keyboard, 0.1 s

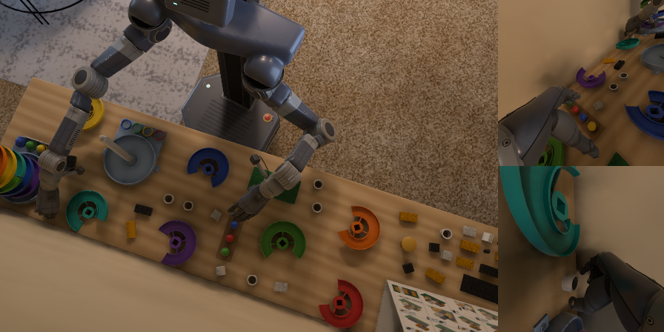R -761 1495 167, -62 77 -15, 26 2 -97, 33, tips 15 13 124, 15 80 125, 6 44 74, -10 40 66, -21 39 60. L -23 1370 182, -24 96 12, 68 8 73, 96, tips 15 12 123, 21 -106 124, 4 -106 125, -13 -107 122, -28 -104 102. Base. Camera 2250, 0 98 21, 100 0 0

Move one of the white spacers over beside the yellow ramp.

R> f5 s1
